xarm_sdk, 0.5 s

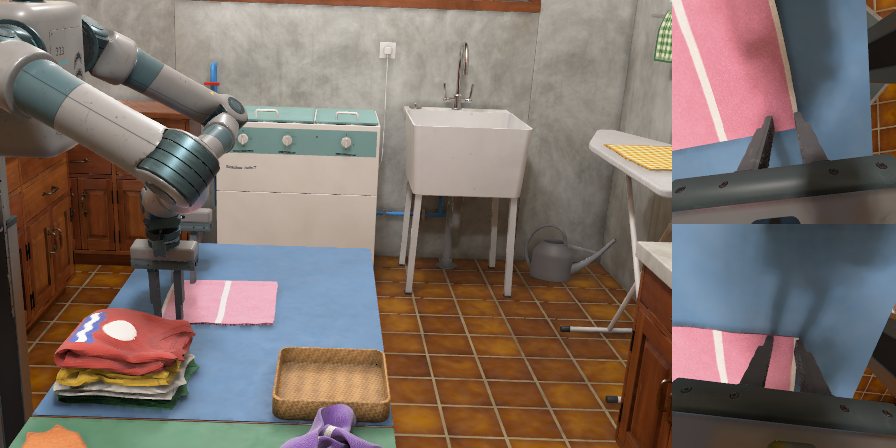R 340 -104 796, 1 10 -99, -100 2 -1, 34. L 328 114 796, 0 -10 -99, -100 2 -1, 33. Base. Camera 689 -1603 1476, 0 96 -30, 100 1 3
right.set_servo_cartesian([340.0, -103.7, 795.6, -179.7, 5.8, -91.0])
right.set_gripper_position(227)
left.set_servo_cartesian([328.0, 114.0, 795.8, -179.6, -6.0, -91.1])
left.set_gripper_position(219)
base.move(0.0, 0.0, 0.0)

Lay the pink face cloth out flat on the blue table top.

right.set_servo_cartesian([346.7, -103.9, 792.1, -180.2, 5.8, -91.3])
right.set_gripper_position(147)
left.set_servo_cartesian([334.4, 113.6, 792.1, -179.7, -6.0, -91.1])
left.set_gripper_position(144)
